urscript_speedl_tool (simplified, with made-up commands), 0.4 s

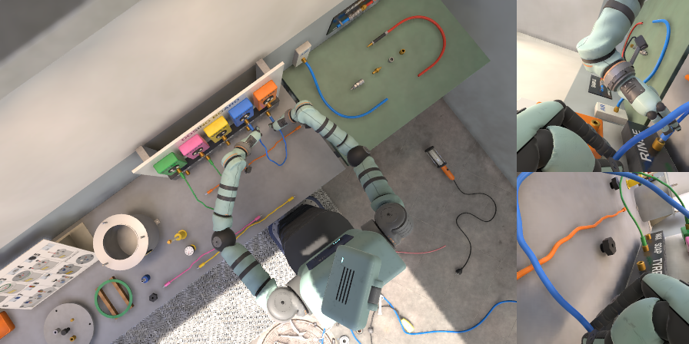R 59 1269 303, -23 92 33, -82 0 -57, 0, tips 13 31 105, 14 46 106, 6 37 61. L -31 1137 235, -4 86 51, -73 33 -60, 0, tips 13 -31 105, 14 -46 106, 5 -37 59. Base. Camera 1323, -1 100 6, 100 1 0

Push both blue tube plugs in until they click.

right: speedl(in_tool([-0.009, -0.001, -0.009, 0.00, 0.00, 0.00]), a=5)
right: rq_move(255)
right: set_thumb([0.001, 0.008, -0.003])
right: set_index([0.002, -0.007, -0.003])
right: set_middle([0.000, 0.000, -0.007])
left: speedl(in_tool([-0.007, -0.004, -0.008, 0.00, 0.00, 0.00]), a=5)
left: rq_move(255)
left: set_thumb([0.000, 0.000, 0.000])
left: set_index([0.000, 0.000, 0.000])
left: set_middle([0.000, 0.000, -0.008])
set_base([0.000, 0.000, 0.000])
